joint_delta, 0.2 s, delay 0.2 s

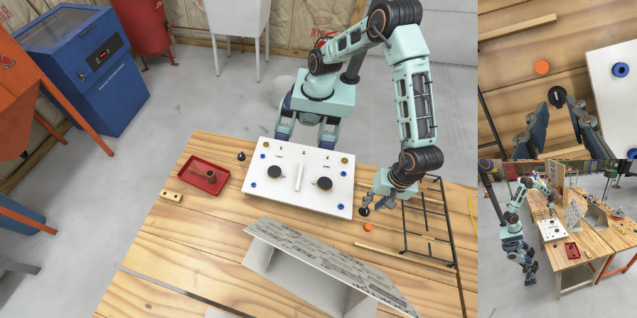R joints -30 38 -3 90 2 52 27, 511 253 937, 0 -1 -100, 0 -100 1, 30. Torso joints 371. Base. Camera 940 -48 1717, -52 -22 -82, -29 95 -6

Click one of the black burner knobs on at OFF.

R500528502510501463500500 B500500500
